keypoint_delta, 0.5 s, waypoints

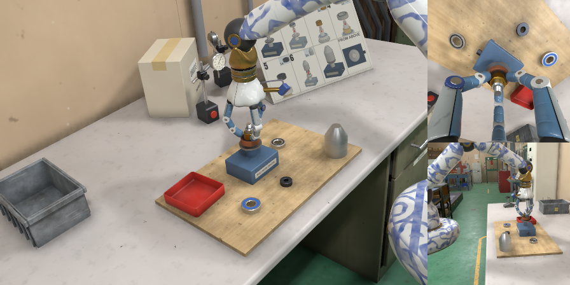R 13 608 1001, -1 100 0, -63 0 -78, 32, tips 0 -24 145, 20 12 145, -20 12 145. Base. Camera 736, -7 53 85, 99 12 0

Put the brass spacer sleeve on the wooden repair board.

R500500500498499497503499504t500501501i499499502m501500502 B500500500
